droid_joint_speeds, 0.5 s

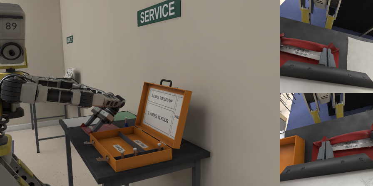R joints 77 -2 -94 35 -66 114 -139, 423 -37 31, -72 0 -70, 0 100 0, 2. L joints 80 11 -102 48 -60 111 -142, 423 111 30, -72 0 -69, 0 100 0, 2. Torso joints 356. Base. Camera 64 -1391 450, 42 89 -16, 90 -43 -3

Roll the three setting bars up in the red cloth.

[0.00, 0.01, 0.00, 0.00, 0.00, 0.00, -0.01, 0.87, 0.00, 0.00, 0.00, -0.01, 0.00, 0.01, 0.00, 0.90, 0.000, 0.000, 0.000, 0.000]
